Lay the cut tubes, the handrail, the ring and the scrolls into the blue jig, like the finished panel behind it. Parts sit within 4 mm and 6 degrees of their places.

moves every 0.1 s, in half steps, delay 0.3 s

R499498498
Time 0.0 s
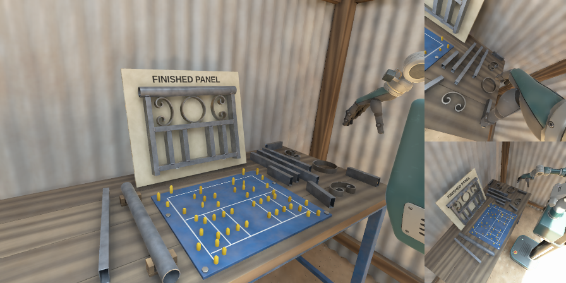C517 R630542443499600499454500589096t515488623i521606624m504606625r487607622l472604602e710500375

hold
Ri501500500r500489501l500498501
Ri502500500m501500500r500458494l502476507
Rm502500500r502436467l506446496
Rm502500500r503448447l507438468
Ri501500500r502475456l504461454
Rl502488462
Rl500500484
Rr500501495l501500495
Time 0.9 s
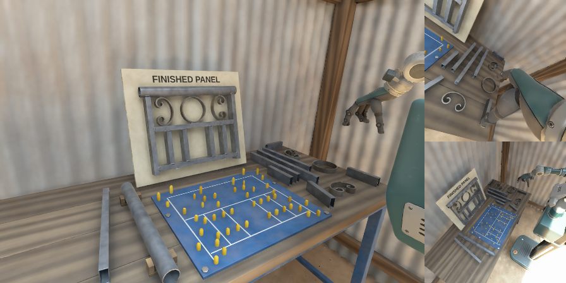C517 R630542443499600499454500589096t515488623i523606624m506606625r490540581l478542588e710500375

R496496497r500500498
R496486497r500500498e501488497
R498474496r500500498l500501499e501472497
R499462498r500500498e501460497
R497452499r500501499e502458499
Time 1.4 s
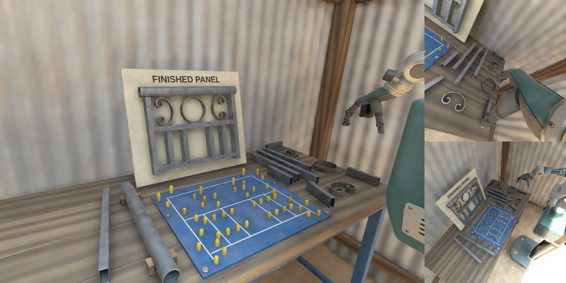C517 R630542443499600499454500589096t515488623i524605624m506606625r490539568l479538561e710499375

R497444499r500501499e500456500
R498448496e501456497
R498456496e501456497
R498454496e501456497
R496454497e501456497
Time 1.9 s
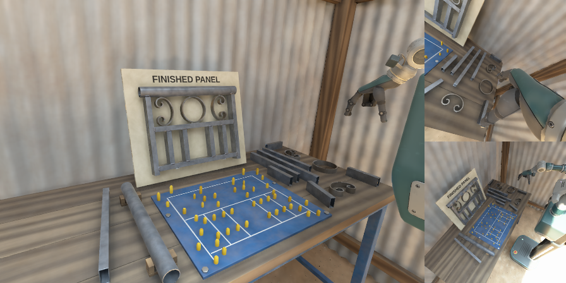C517 R630530443499600499454500589096t515488623i524605624m506606625r490540566l479539560e710488375

R497458499e501458497
R497460499e501460497
R499460498e501462497
R498460496e501462497
R498460496e501462497
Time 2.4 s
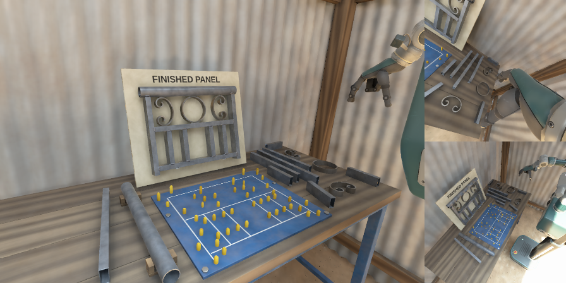C517 R630518443499600499454500589096t515488623i524605624m506606625r490540566l479539560e710477375

R496462497e501462497
R496464497e501464497
R496464497e502466499
R498462496e502462499
R499464498e503458496
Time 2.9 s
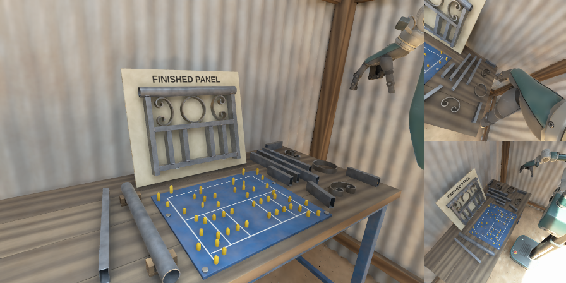C517 R630508443499600499454500589096t515488623i524605624m506606625r490540566l479539560e710467375

R499474498e502462495
hold
R498496496
hold
hold
